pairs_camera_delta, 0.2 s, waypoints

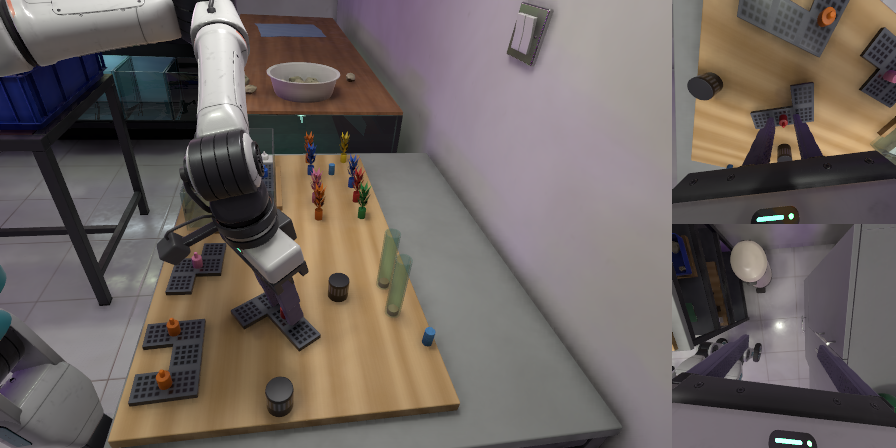R -113 321 -20, -6 80 59, -8 59 -81, 128. L -75 119 570, 13 68 72, -66 -48 58, 35. Base. Camera 486, 6 -80 -59

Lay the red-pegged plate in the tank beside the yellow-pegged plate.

R: position x=+0 y=+0 z=+0 | L: position x=+0 y=+4 z=+2 rotation rx=-0.1 ry=+0.1 rz=-0.1 grip=-35 | base forward=+0 left=+0 turn_left=+0.0
